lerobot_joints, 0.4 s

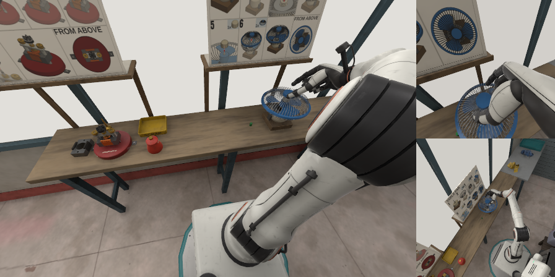R joints 56 5 100 36 65 -45, 545 -338 991, 40 51 -77, 78 -62 -1, 60, tips 21 10 177, 21 122 178, 8 62 104, -14 57 89, -31 57 80. Torso joints 307. Base. Camera 16 142 1369, 62 -10 -77, -16 -99 0
{"j1.pos": 55.9, "j2.pos": 5.2, "j3.pos": 99.5, "j4.pos": 36.1, "j5.pos": 65.4, "j6.pos": -45.2, "grip.pos": 44, "thumb_x.pos": 21.5, "thumb_y.pos": 10.4, "thumb_z.pos": 176.7, "index_x.pos": 21.2, "index_y.pos": 122.3, "index_z.pos": 178.1, "middle_x.pos": 8.4, "middle_y.pos": 61.7, "middle_z.pos": 104.4, "ring_x.pos": -13.8, "ring_y.pos": 57.1, "ring_z.pos": 89.1, "little_x.pos": -30.7, "little_y.pos": 56.6, "little_z.pos": 80.0, "t1.pos": 307.4, "forward.pos": 0.0, "left.pos": 0.0, "turn_left.pos": 0.0}

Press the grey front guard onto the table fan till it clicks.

{"j1.pos": 61.1, "j2.pos": 1.7, "j3.pos": 99.1, "j4.pos": 32.2, "j5.pos": 73.2, "j6.pos": -47.6, "grip.pos": 44, "thumb_x.pos": 21.6, "thumb_y.pos": 10.6, "thumb_z.pos": 176.7, "index_x.pos": 21.2, "index_y.pos": 122.2, "index_z.pos": 178.0, "middle_x.pos": 8.3, "middle_y.pos": 61.7, "middle_z.pos": 105.6, "ring_x.pos": -13.8, "ring_y.pos": 57.2, "ring_z.pos": 93.1, "little_x.pos": -30.7, "little_y.pos": 56.7, "little_z.pos": 82.8, "t1.pos": 307.4, "forward.pos": 0.1, "left.pos": 0.0, "turn_left.pos": 0.0}
